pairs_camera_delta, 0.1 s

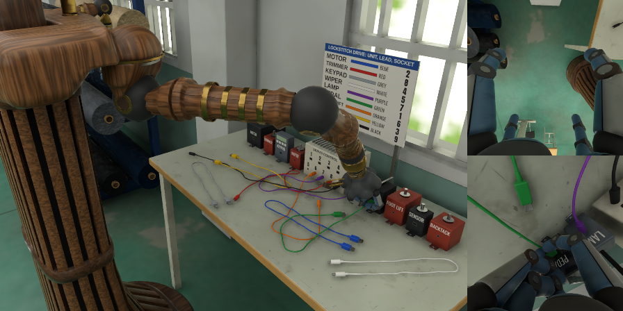R 473 174 1404, 39 66 64, 71 -66 25, 0, tips 0 33 125, 11 -5 166, 0 -29 68, -10 -5 164. L -572 -405 1879, 2 89 45, 99 4 -13, 195, tips 0 110 179, 110 0 179, 0 -110 179, -110 0 179. Base. Camera 1640, -2 -89 -45

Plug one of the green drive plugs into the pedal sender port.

R: position x=+0 y=+0 z=+0 thumb thumb_x=+0 thumb_y=+1 thumb_z=-2 index index_x=+2 index_y=+0 index_z=+0 middle middle_x=+1 middle_y=+5 middle_z=-14 ring ring_x=-4 ring_y=+3 ring_z=+3 | L: position x=+0 y=+0 z=+0 | base forward=+0 left=+0 turn_left=+0.0
